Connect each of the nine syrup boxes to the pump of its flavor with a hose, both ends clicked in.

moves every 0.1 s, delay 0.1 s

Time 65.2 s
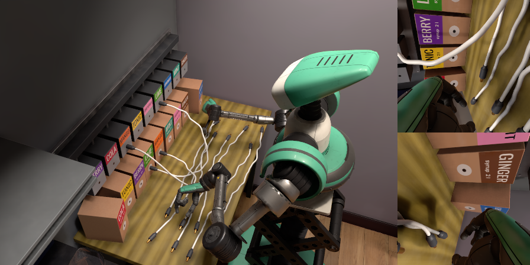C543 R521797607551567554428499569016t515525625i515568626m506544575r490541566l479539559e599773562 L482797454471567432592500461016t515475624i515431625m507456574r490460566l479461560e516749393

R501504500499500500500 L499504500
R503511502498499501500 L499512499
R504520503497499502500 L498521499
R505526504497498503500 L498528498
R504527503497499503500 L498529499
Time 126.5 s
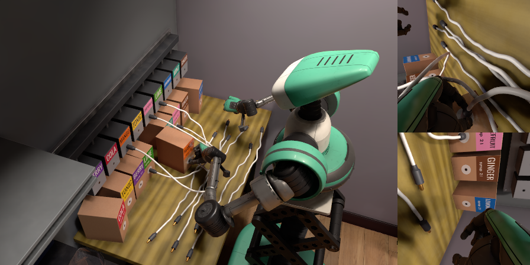C543 R543788604525567570406499534015t515526624i515569625m507543574r490541566l479539560e632737592 L491803527427566514465480409003t513466624i517441625m506455563r490457556l478459551e510752417

L486499477500521501500
L485499475500522501500
L484499473500522500500i507540477
L484499474500521500500
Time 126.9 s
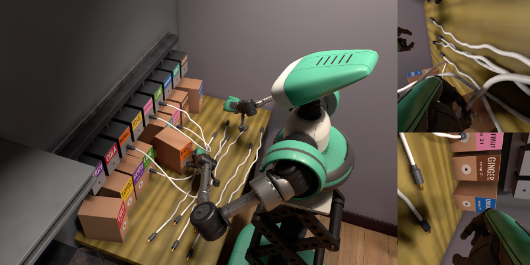C543 R543789604525567570406500534015t515526624i515569625m507543574r490541566l479539559e632737592 L488803521432566532443479421002t512464623i517439625m506455563r490457556l478459551e506742407

L487499479500517500500
L490499484499512500500e488459503
L492499487499509500500e494473502
L492499487499509501500e501492493
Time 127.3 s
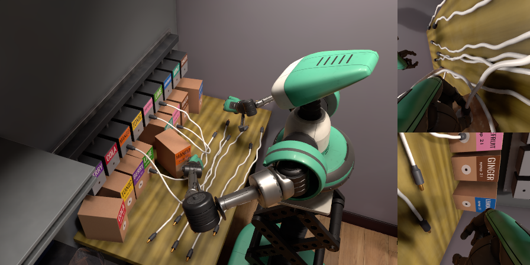C543 R543789604525567570406500534015t515526624i515569625m507543574r490541566l479539559e632737592 L484802514442566548425480436001t512463623i516438626m506455563r490457556l478459551e500723405

L494499485500509501500t508463480i508541476e506506484
L498499483501508500500
L504499484500503500500
L511499489500497500500
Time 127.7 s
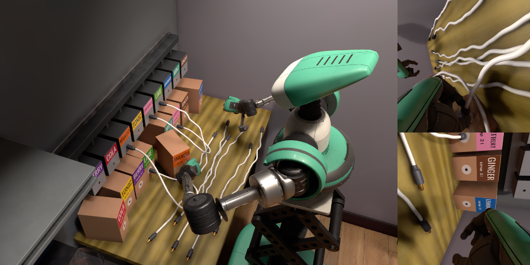C543 R543789604525567570406500534015t515526624i515569625m507543574r490541566l479539559e632737592 L482802509447566554419480445001t512463623i516438626m506455563r490457556l478459551e501724400

L514499496499494500500e495480504
L514499501500493500500i508540477e495484507
L515499506500494500500e499499503
L516499507501494499500
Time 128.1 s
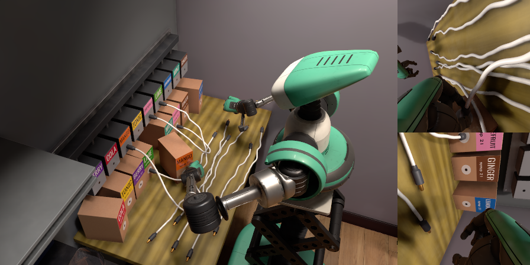C543 R543789604525567570406500534015t515526624i515569625m507543574r490541566l479539559e632737592 L486802506444566550422479441001t512463623i516438626m506455562r490457556l478459551e500719400

L516499509501491499500
L517499514500486500500t507463481
L519498521500481501500
L519497525501479501500
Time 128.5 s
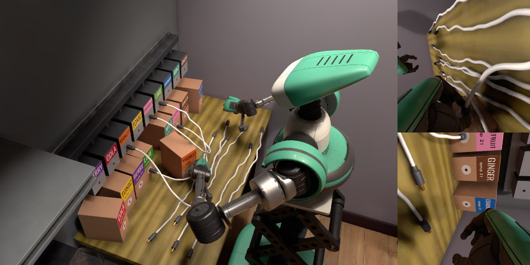C543 R543789604525567570406500534015t515526624i515569625m507543574r490541566l479539559e632737592 L492803510439567543430480431001t512463623i516438626m506455562r490457556l478459551e504731398

L517497527501479501500i508539478
L516497529501479501500
L514497529501480500500
L511497526501482500500i507538479
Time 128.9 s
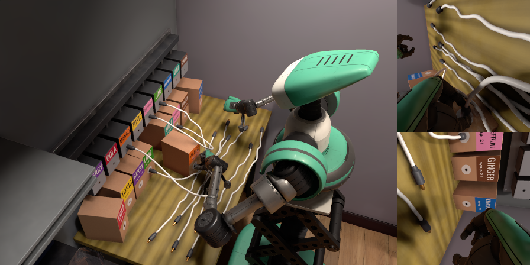C543 R543789604525567570406500534015t515526624i515569625m507543574r490541566l479539559e632737592 L498803519429566523452479415002t513463624i516438626m506455562r490457556l478459551e511749407

L507497523500486501500t507463481
L502497519500489501500
L497497515500493501500
L492497509
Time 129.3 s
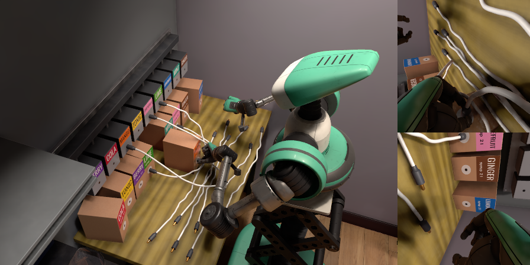C543 R543789604525567570406500534015t515526624i515569625m507543574r490541566l479539559e632737592 L501803528425566508471479407002t513463624i517438626m506455562r490457556l478459551e515758420

L491497504501499500500
hold
Lt506464482i506538480
hold
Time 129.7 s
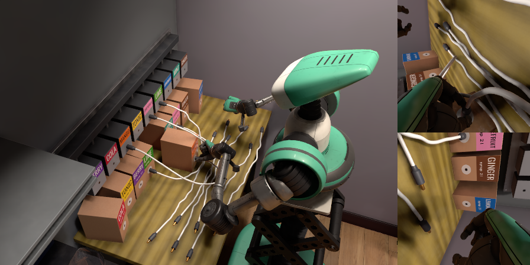C543 R543789604525567570406500534015t515526624i515569625m507543574r490541566l479539559e632737592 L498803530425566506474480406001t513463624i517438626m506455562r490457556l478459551e515758422

hold
L494498490500505501500
L488498479500511500500t506466483i506537481
L482499470500516500500t506467484i506537482
